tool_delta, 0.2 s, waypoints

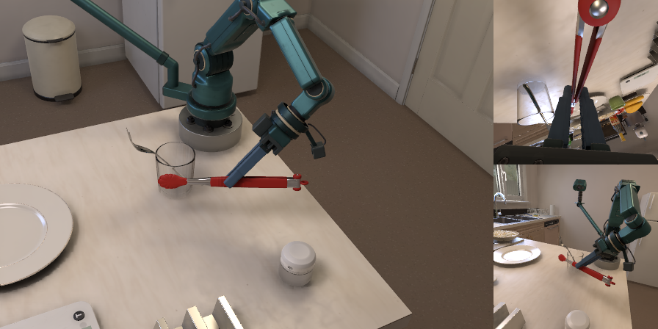R 26 717 827, -63 73 -25, -4 -36 -93, 11. Camera 823, 5 63 77, 100 -8 0

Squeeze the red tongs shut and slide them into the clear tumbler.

R464525463495505554490
